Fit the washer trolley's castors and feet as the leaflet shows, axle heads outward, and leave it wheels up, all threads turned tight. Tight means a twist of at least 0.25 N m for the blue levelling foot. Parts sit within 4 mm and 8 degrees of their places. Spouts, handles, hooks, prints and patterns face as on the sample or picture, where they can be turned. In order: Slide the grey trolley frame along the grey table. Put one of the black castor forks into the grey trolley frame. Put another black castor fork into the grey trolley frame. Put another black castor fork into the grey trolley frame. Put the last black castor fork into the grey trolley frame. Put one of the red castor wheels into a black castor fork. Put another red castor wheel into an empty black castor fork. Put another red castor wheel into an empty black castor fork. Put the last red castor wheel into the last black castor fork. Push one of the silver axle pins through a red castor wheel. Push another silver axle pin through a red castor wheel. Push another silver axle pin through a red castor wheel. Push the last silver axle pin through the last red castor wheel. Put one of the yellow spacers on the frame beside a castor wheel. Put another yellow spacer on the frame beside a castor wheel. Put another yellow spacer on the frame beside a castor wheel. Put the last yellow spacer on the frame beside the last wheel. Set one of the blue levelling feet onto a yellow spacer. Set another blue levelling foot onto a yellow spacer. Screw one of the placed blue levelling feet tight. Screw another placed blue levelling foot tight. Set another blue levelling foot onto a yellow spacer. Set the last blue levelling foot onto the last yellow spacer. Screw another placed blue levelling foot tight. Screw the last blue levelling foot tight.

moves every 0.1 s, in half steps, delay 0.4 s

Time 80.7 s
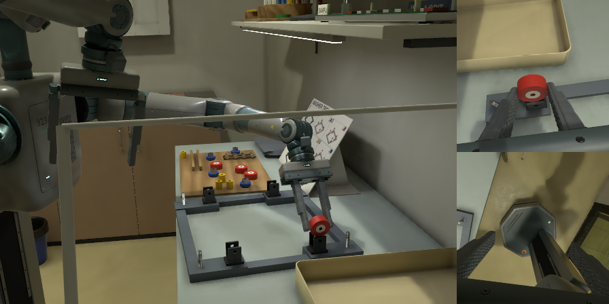C518 R436564440480598504409482463128e395480375 L553629494513576437402500480048e489576601

L500532504482500496500
L498532502
L498522500498500500500
hold
hold
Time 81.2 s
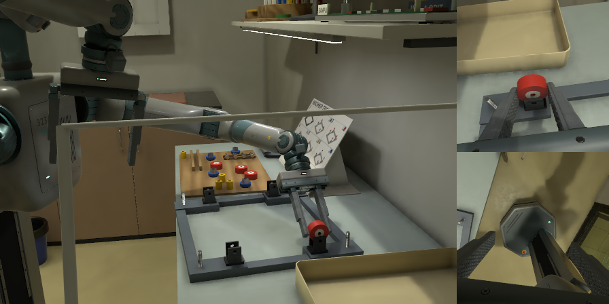C518 R436564440480598504409483463128e395480375 L553633494515566426402500480048e484587606

hold
hold
L498502502500500500514
hold
hold
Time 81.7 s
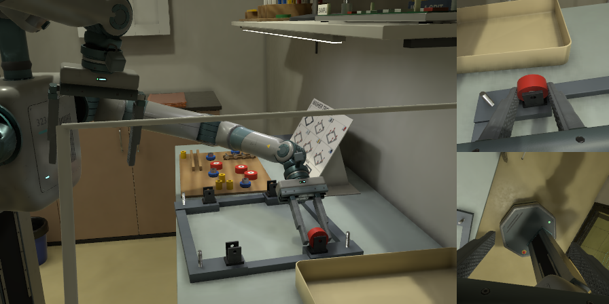C518 R436564440480598504409483464128e395480375 L553638494516561423402500480048e482591607

hold
L498484500
L498464500
L497434506504500500500
L495406516510500501500
L488404545526500504500
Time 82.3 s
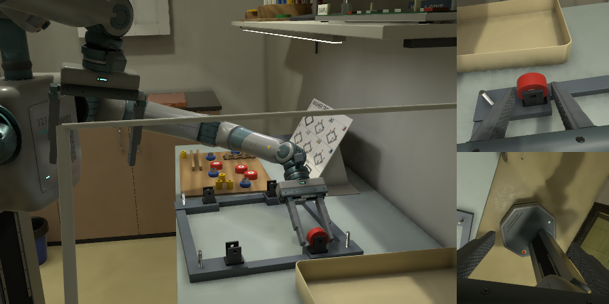C518 R436564440480598504409482464128e395480375 L553638494516561422402500480062e482591607

L476428588547500509500
L468462630567500512500e514378519
L463488653579500515500e513382507
L462502665585500518500
L460506671585500518500
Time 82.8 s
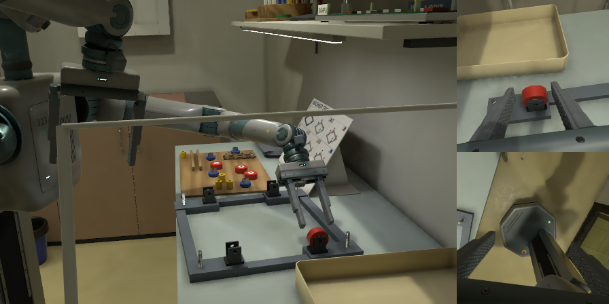C518 R436564440480598504409482464128e395480375 L552625497515566426402500480062e484582609

L460504673583500516500
L457502675579500515500
L457498675573500515500
L458496673569500515500
L460494671561500514500
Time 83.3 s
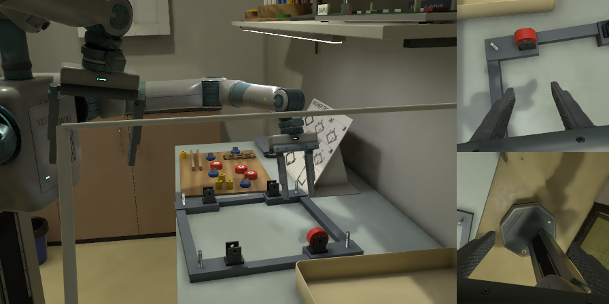C518 R436564440480598504409482464128e395480375 L545621528506596471402500480062e486558613

L460496667555500513500e486478525
L460494665549500511500e477464536
L458494663543502510500e472454540
L458494663535502507500e465452547
L459494659529500507500
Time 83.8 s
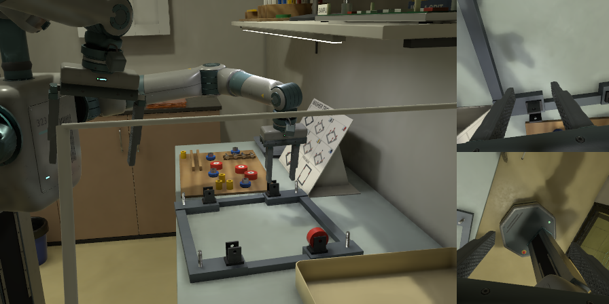C518 R436564440480598504409482463128e395480375 L536621565496597523402501480062e484549615

L461496657524500504500
L461496655518500504500
L463500653514500503500
L462508651510500503500
L465528631
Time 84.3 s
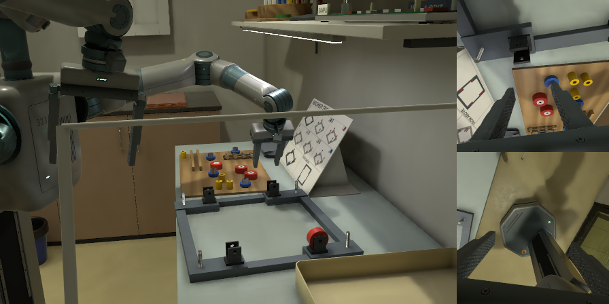C518 R436564440480598504409482464128e395480375 L528620600490585551402500480062e477541625

L472558604504500500500
L482572567504500500500
L491570535
L497548512
L498524500
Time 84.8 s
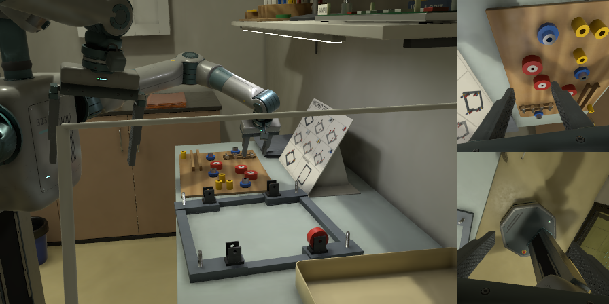C518 R436564440480598504409482464128e395480375 L520621630488580559402500480062e463543643

hold
hold
hold
hold
hold
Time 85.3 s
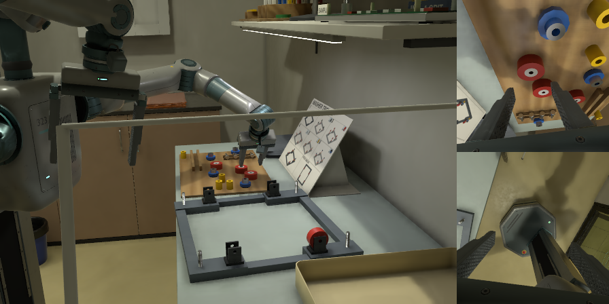C518 R436564440480598504409482464128e395480375 L518635642487579560402500480062e460549646

hold
L498496498
L498496496
hold
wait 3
L496510500
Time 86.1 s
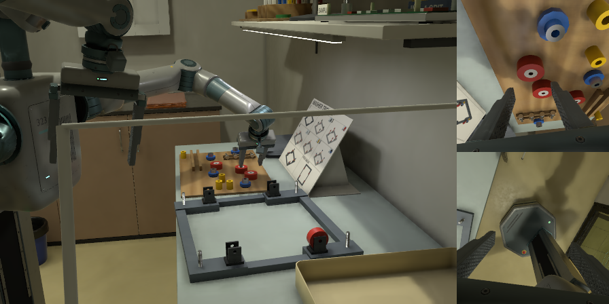C518 R436564440480598503409482464128e395480375 L517635642488579560402500480062e460549646

L496524498
L496538498
L498544498
L498542500
L498532500
L498518500
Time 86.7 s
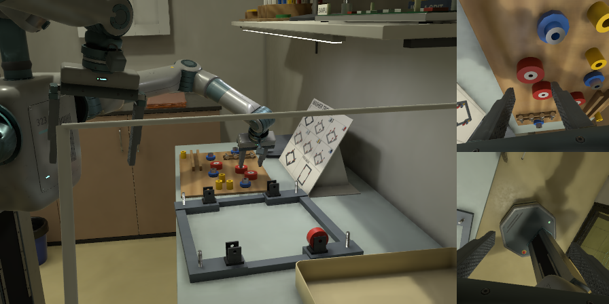C518 R436564440480598503409482464128e395480375 L517636642488579560402500480062e461550645

L498506500500500500460
L498500498500500500460
L498498498500500500460
L498498498500500500490
L498494500500500500490
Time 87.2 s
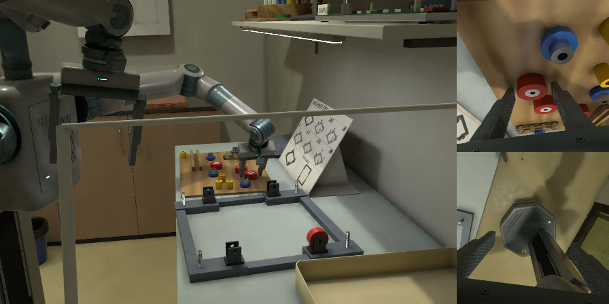C518 R436564440480598503409482464128e395480375 L517645642488579560402500480062e462554644

L498476500500500500490
L498450498
L497414492498500498500
L494392479496500498500
L490394441486498497500e487452507
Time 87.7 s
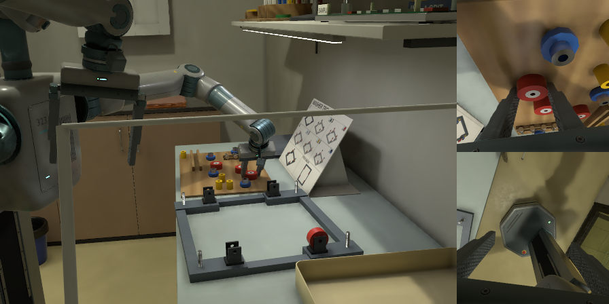C518 R436564440480598503409482464128e395480375 L517645642487579560402500480048e463554644

L486416398476498496500
L483450362468498495500
L481480343462500494500
L477498335460500494500
L476504333458500494500e520498482
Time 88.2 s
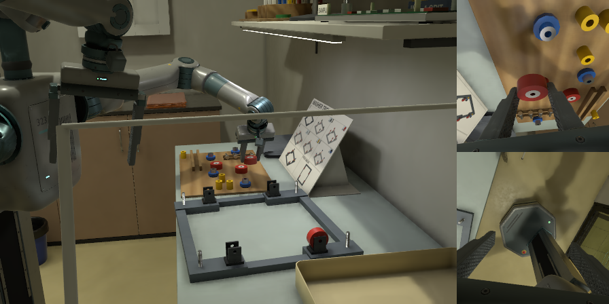C518 R436564441480598503409482464128e395480375 L517627636489582556402501480048e459548647

L476504331459500492500e524498476
L478502331457500492500e524500476
L478502329457500492500e527506474
L478502329456500494500e529510473
L478502329456500494500e529512473
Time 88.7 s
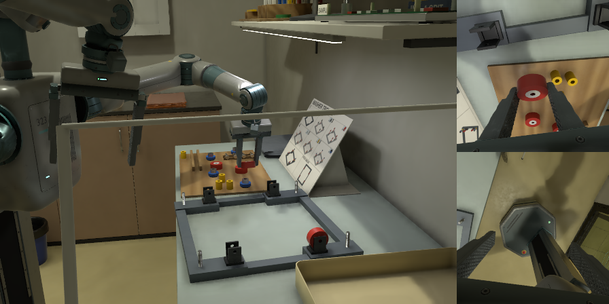C518 R436564440480598503409482464128e395480375 L513623602494595532402500480048e461544644

L478500329457500492500e531512467
L478498329457500492500e534516463
L476498329457500492500e536522459
L478498329457500492500e536522459
L478498331457500492500
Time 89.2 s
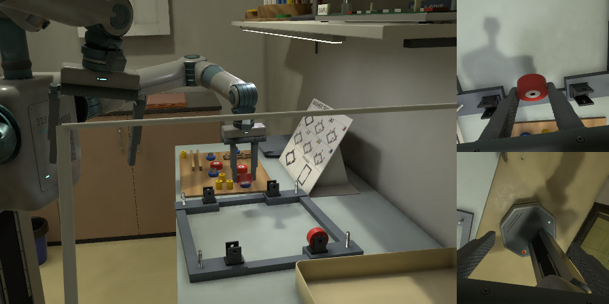C518 R436564440480598503409482464128e395480375 L509623566500600502402500480048e467545639

L478496329457500492500
L476496329456500494500
L478494329457500492500e542544440
Re506500501 L478494333457500492500e540546436
L479494343459500492500e536548435
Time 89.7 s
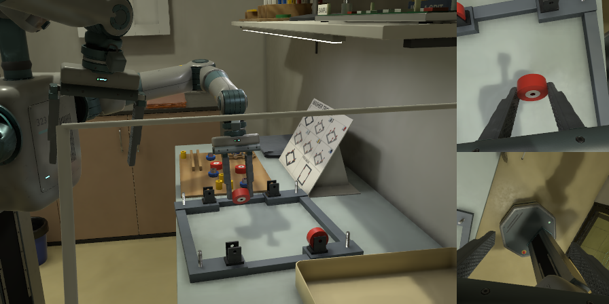C518 R436564440480598503409482464128e395480375 L505623530506596472402501480048e475548630

L479500359462500494500
L486512398472500495500
L490524439482500496500
L494524473
hold
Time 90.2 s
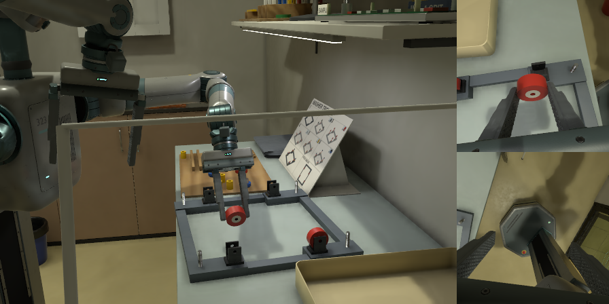C518 R436564440480598503409482464128e395480375 L501622495511583445402500480048e484556617

hold
hold
hold
hold
hold
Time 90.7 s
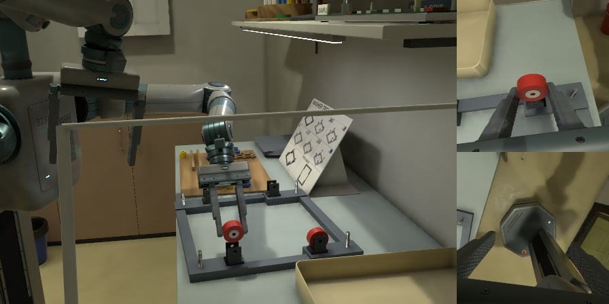C518 R436564440480598504409482463128e395480375 L500626484513577437402500480048e486565610

L498500502
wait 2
L500506500
L500512498
L500516496
L498512496
L498510496
L498510498496500500500
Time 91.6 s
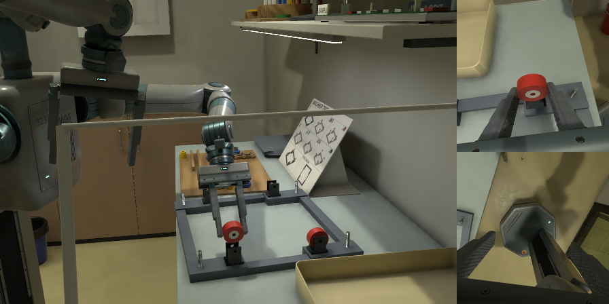C518 R436564440480598504409483464128e395480375 L500626484513577437402500480048e486566610

L498512500484500497500
L497516506471500493500e467554549
L497524508467500493500
L497530508470500495500
L498532504482500496500
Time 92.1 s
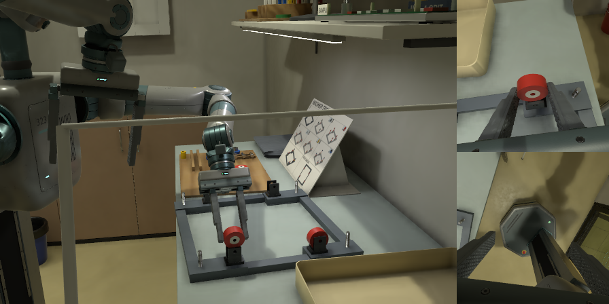C518 R436564440480598504409482464128e395480375 L500630483513577437402500480048e487568609

L498534502
L498522502
L498512500500500500500
hold
L498502502
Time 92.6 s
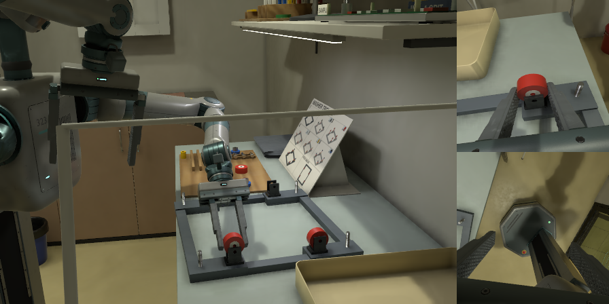C518 R436564440480598504409483464128e395480375 L500635484515562423402500480048e479580619

hold
hold
hold
hold
hold
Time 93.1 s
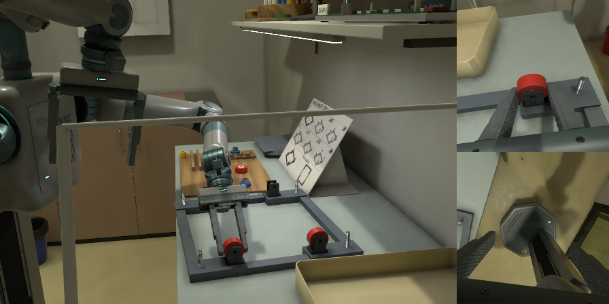C518 R436564440480598504409483463128e395480375 L500638484516561422402500480048e478583619

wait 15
L498502502502500500514
hold
hold
L500498500500500500500
L498492500
L498472500
L498446504e508462503
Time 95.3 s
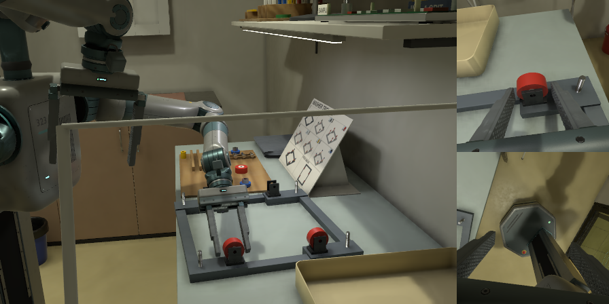C518 R436564440480598504409482463128e395480375 L500638484516561423402500480062e478583619

L500412516504500500500e511426511
L500396538510500503500
L504412583522500504500
L504446627531500507500
L507480657539500508500e455412574
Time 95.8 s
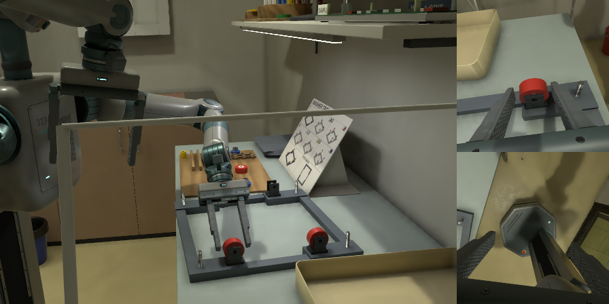C518 R436564440480598504409482463128e395480375 L500633484516561423402500480062e479581619

L506498669543500508500e447428571
Re504500498 L508506673545502508500e448444563
L508506673545502510500e449454555
L510506674545500510500
L508506675545500510500
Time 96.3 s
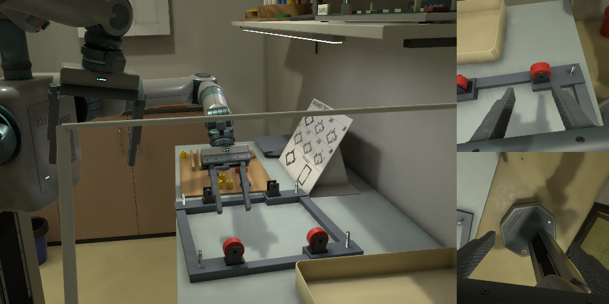C518 R436564440480598504409482464128e395480375 L502619507514576436402500479062e475560630

L508504675547500509500
L509504678547500509500e461480534
L509504678547500509500e463480531
L509502678545500510500e465482527
L509502678545500510500e467490525
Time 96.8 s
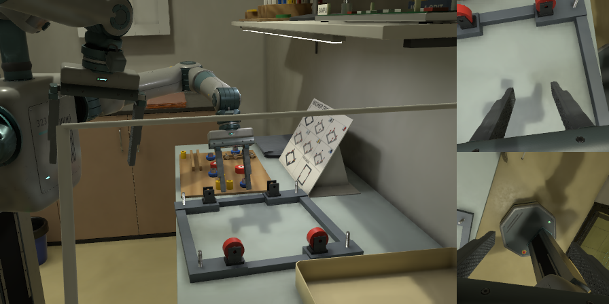C518 R436564440480598504409482464128e395481375 L503620540508591460402500480062e462550644

L510500676547500509500e472494521
L509500678547500509500e476494516
L509500678547500509500
L509496678547500509500
L509496678547500509500
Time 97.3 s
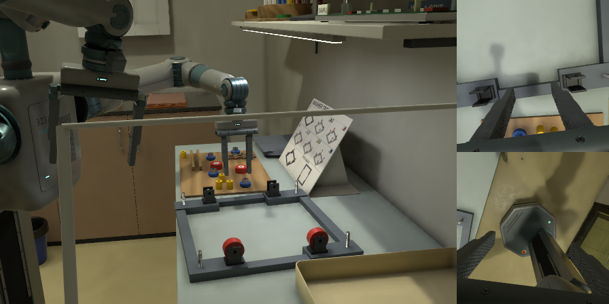C518 R436564440480598504409482464128e395480375 L505621578501600492402500480062e453547651

L509494678547500509500
L509496678547500509500e487504509
L510498676548500507500e489502507
L508510668546500506500
L507540639540500506500
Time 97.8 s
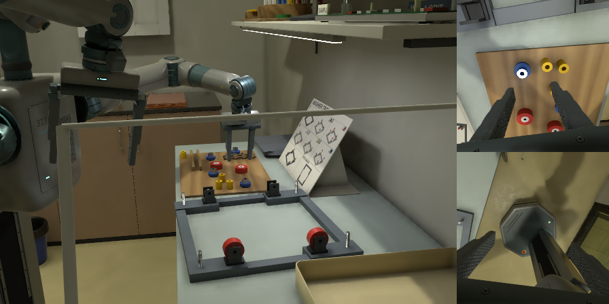C518 R436564440480598504409482464128e395481375 L507621620494596527402499480062e447547655

L504566607532500505500
L502574562
L501564530
L499538508
hold
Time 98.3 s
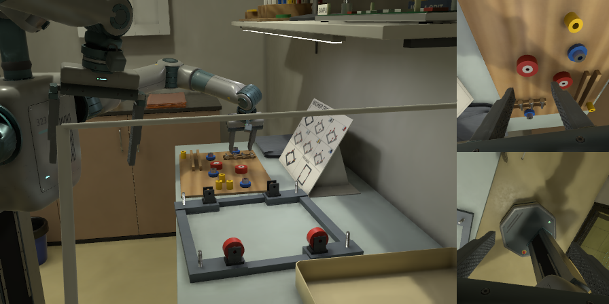C518 R436564441480598503409482464128e395480375 L508625654488583555402499479062e444549658

hold
L498498500502500500500
hold
hold
L498510498
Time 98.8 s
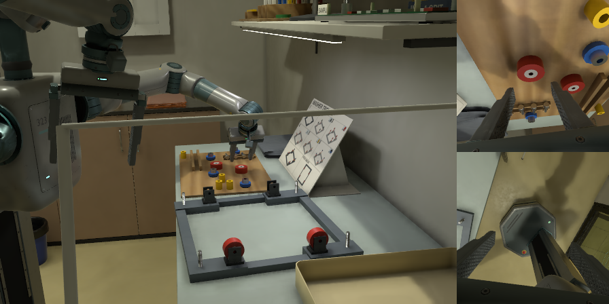C518 R436564441480598503409482464128e395480375 L509635660488579560402500480062e446553657

L496522496
L496536496
L498542496
L498540498
L498532498
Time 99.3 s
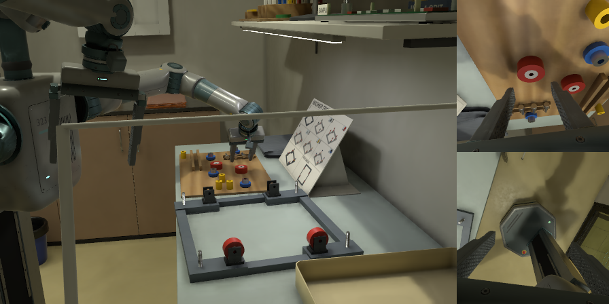C518 R436564441480598503409482464128e395480375 L509635660487579560402500480062e446553656

L498518500
L498506500500500498460
L498500500500500498460
L498496498500500500460
L498498498500500500490
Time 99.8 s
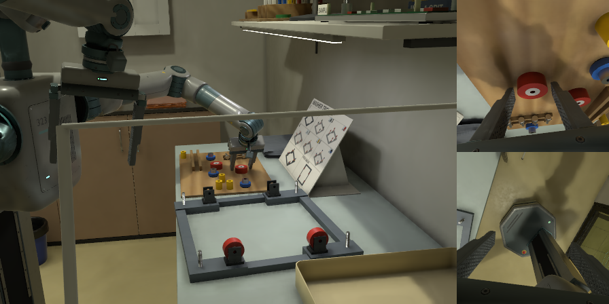C518 R436564441480598503409482464128e395480375 L509644660487579560402500480062e449556655

L498494498500500500490
L498474500500500500490
L498448498498500500500e489478505
L501412490494500499500
L504388474488500497500
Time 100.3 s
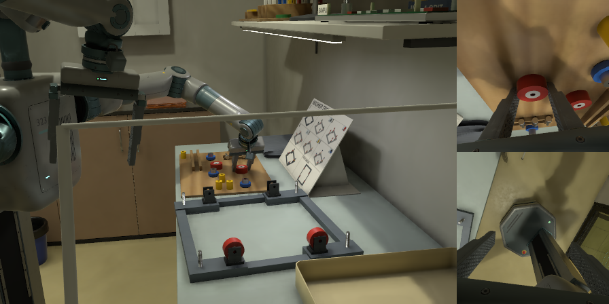C518 R436564441480598503409482464128e395480375 L509645660487579561402500479048e449556655

L518396433467500493500
L532422393445500489500
L546460358425500487500
L553484340417500484500e500494500
L554498334413500484500e500500500
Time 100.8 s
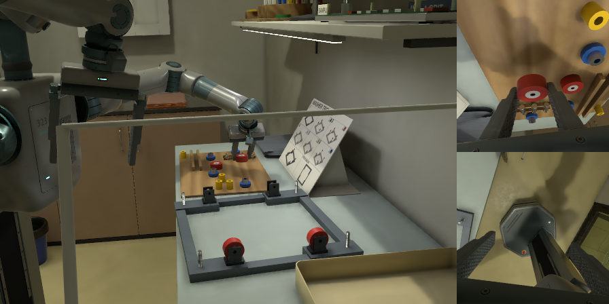C518 R436564441480598503409482464128e395481375 L509633659488581558402500480048e445552657

L554498330411500482500
L554496330409500481500
L554492332409498481500
L551492342413498484500
L547492360423498485500
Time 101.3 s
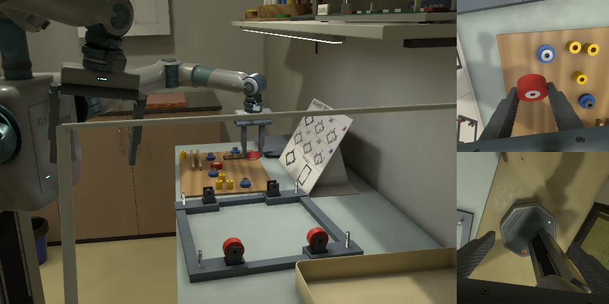C518 R436564441480598503409482464128e395480375 L520624627499600505402500480048e443549658

L534508397443498487500
L522522438465498491500
L509524471
hold
L498502496498500500500
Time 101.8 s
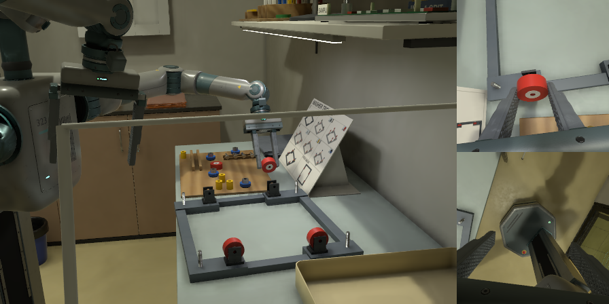C518 R436564441480598503409482464128e395480375 L531623596509586450402499480048e445555657

hold
hold
L498502498e506494497
L498504496
L499508494
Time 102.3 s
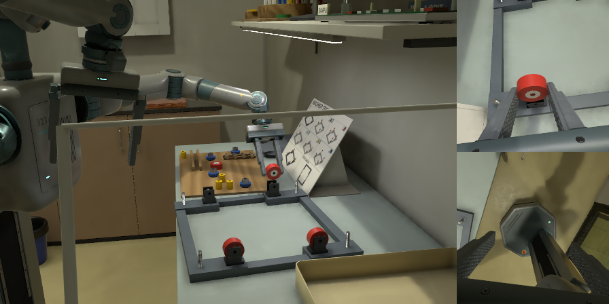C518 R436564441480598503409482464128e395480375 L534626588513577437402500480048e445559657

L499512492
L499512492
L499512494
L498510496
L496510496498500500500
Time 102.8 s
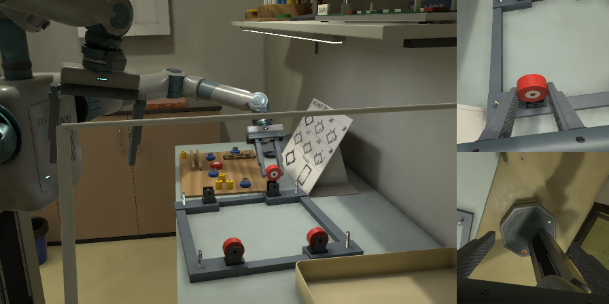C518 R436564441480598503409482464128e395480375 L534627588513577437402500480048e446558656

L496510498486500497500
L496514502473500493500
L498522504467500493500
L500528504471500493500
L500532502482500496500
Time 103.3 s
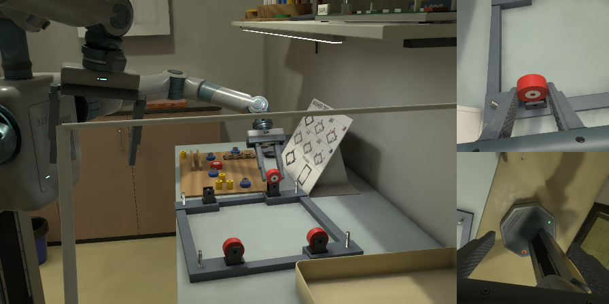C518 R436564441480598503409482464128e395480375 L534630587513576436402500480048e447559656

L498532500
L496522500
hold
hold
L498502500
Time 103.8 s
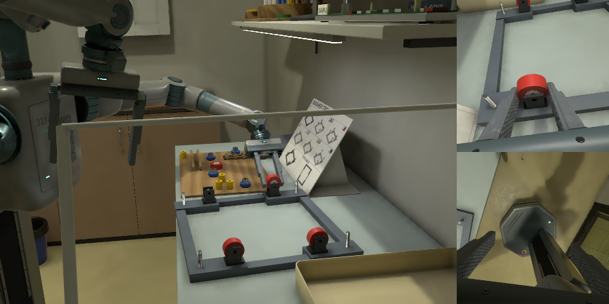C518 R436564441480598503409482464128e395480375 L534636587515562423402500480048e445566657

hold
L498502500502500500514
hold
hold
L498496498500500500500
L498492498
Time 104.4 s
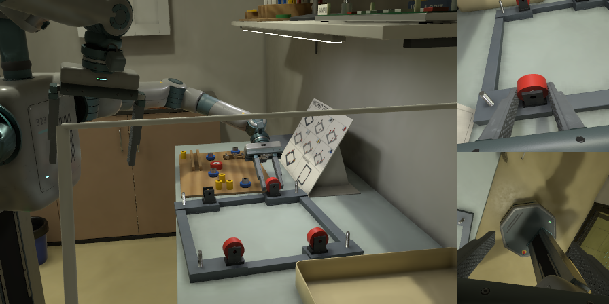C518 R436564440480598503409482464128e395480375 L534638587516561423402500480048e445567656

L498476498
L498452500
L493418509506500501500
L484398525514500501500
L460410559534500505500
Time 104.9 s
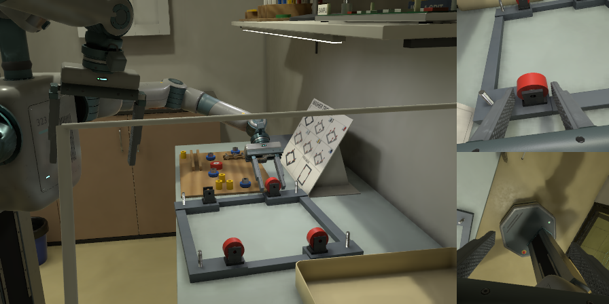C518 R436564441480598503409482464128e395480375 L534639587515562423402500480062e445567656

L438440599553500511500
L421474629567500514500
L416494645575500515500
L411506652579500515500
L411506654581500516500
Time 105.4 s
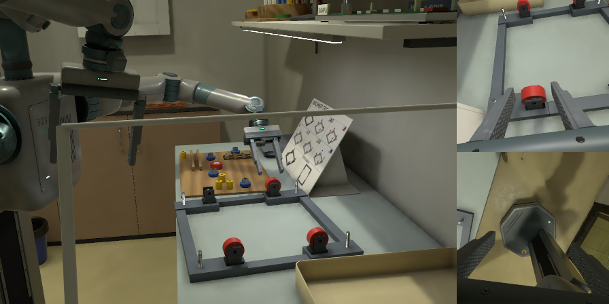C518 R436564441480598503409482464128e395480375 L532623592515568428402500480062e440561660

L411504654581500518500
L409500654579502517500
L409498654579502517500
L409496656581500518500
L411500652581500518500
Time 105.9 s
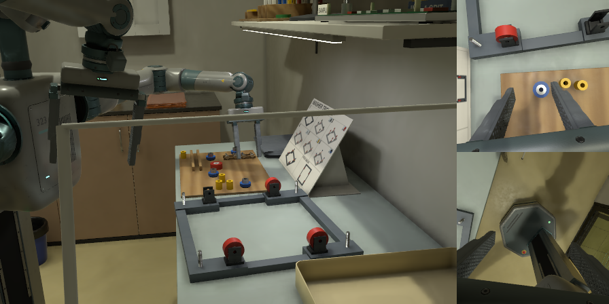C518 R436564441480598503409482464128e395480375 L514621622506596473402501480062e428555665

L414508647577500517500
L426536620565500514500
L444562587549500511500
L465572549529502507500
L484562523
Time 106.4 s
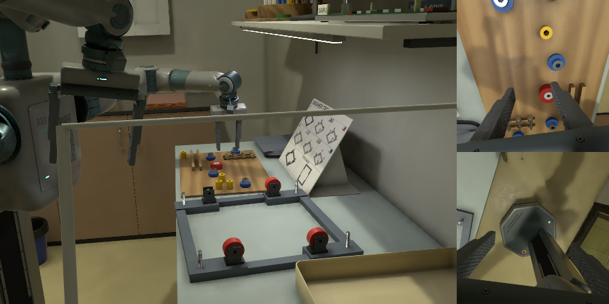C518 R436564441480598503409482464128e395480375 L497621652495597525402501480062e421555668

L493536505
hold
hold
hold
hold
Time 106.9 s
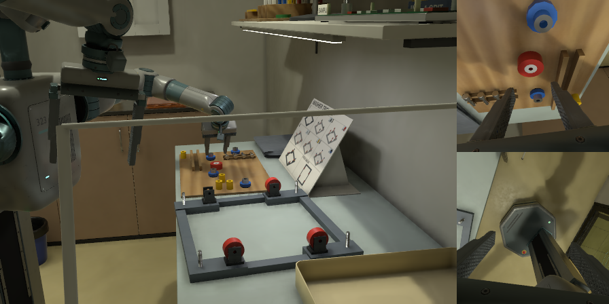C518 R436564441480598503409482464128e395480375 L484633673488579560402500480062e418558669

hold
hold
hold
L498496496
hold
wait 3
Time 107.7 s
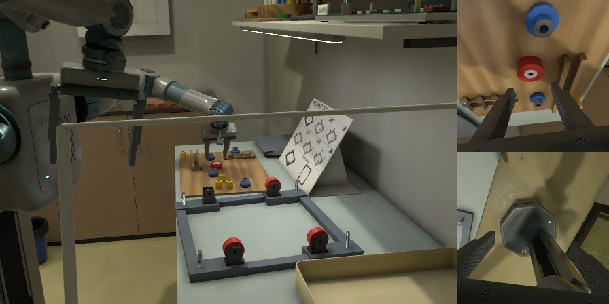C518 R436564441480598503409482464128e395480375 L484635673488579560402500480062e418559669

L498510500
L498524498
L496538498
L496544498
L496540500
L498532498
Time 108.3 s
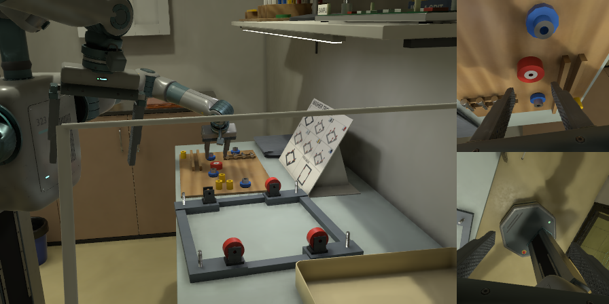C518 R436564441480598503409482464128e395480375 L484636673488579560402500480062e419559668

L498518498
L498506498500500500460
L498500500500500500460
L498498498500500500460
L498498498500500500490
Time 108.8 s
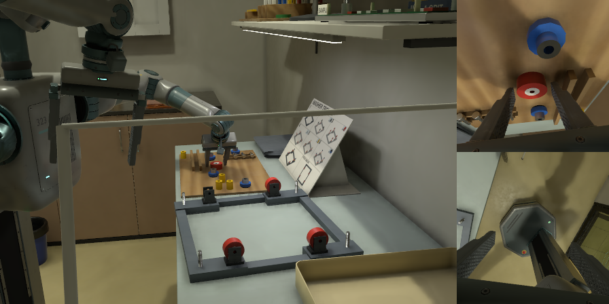C518 R436564441480598503409482464128e395480375 L484644673488579560402500480062e421560668

L498494498500500500490
L498474500500500500490
L498448498
L497410490496500498500
L497388472490498497500
L495396429472498495500
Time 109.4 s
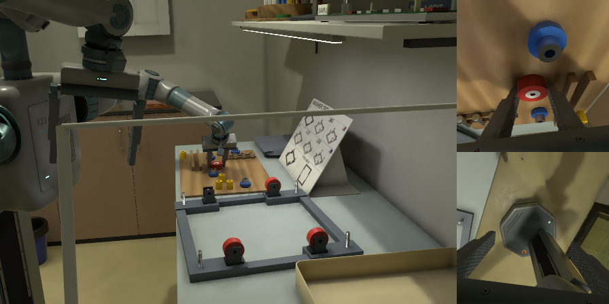C518 R436564441480598503409482464128e395480375 L484645673488579560402500480048e422560668

L493424381455498492500
L493460343439500488500
L490484324431500487500
L489498316425500487500
L490502312423500487500
